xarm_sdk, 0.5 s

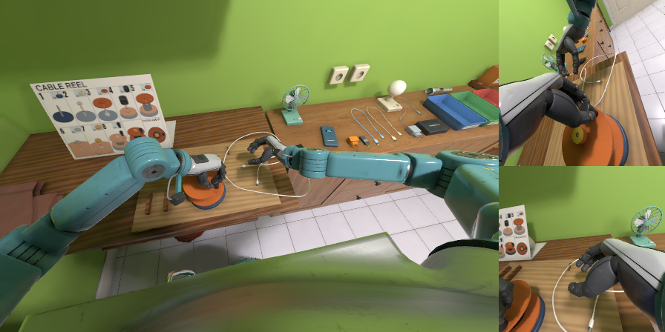R 467 -95 957, 19 74 -64, 97 -25 0, 36, tips 15 21 124, 24 72 125, 6 72 125. L 392 42 957, 1 -2 -100, -51 86 -2, 16, tips 20 -30 125, 24 -61 126, 7 -60 125. Base. Camera 117 -14 1414, 55 -11 -82, -20 -98 0
right.set_servo_cartesian([466.9, -94.6, 957.2, 179.9, -49.9, 75.7])
right.set_gripper_position(318)
right.move_thumb(15.4, 21.1, 124.2)
right.move_index(23.9, 72.1, 125.5)
right.move_middle(6.2, 71.9, 125.4)
left.set_servo_cartesian([391.8, 41.5, 957.0, -178.7, -0.4, -149.6])
left.set_gripper_position(144)
left.move_thumb(20.1, -29.5, 124.7)
left.move_index(23.9, -61.3, 125.6)
left.move_middle(6.8, -60.2, 124.8)
base.move(0.0, 0.0, 0.0)

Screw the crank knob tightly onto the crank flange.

right.set_servo_cartesian([467.5, -94.7, 957.1, 179.9, -49.9, 75.6])
right.set_gripper_position(319)
right.move_thumb(15.4, 20.4, 124.9)
right.move_middle(5.9, 71.9, 125.5)
left.set_servo_cartesian([405.4, 35.3, 956.2, -178.3, -0.2, -154.1])
left.set_gripper_position(2)
left.move_thumb(15.5, -58.3, 113.6)
left.move_index(21.3, -46.5, 120.2)
left.move_middle(5.6, -49.4, 120.1)
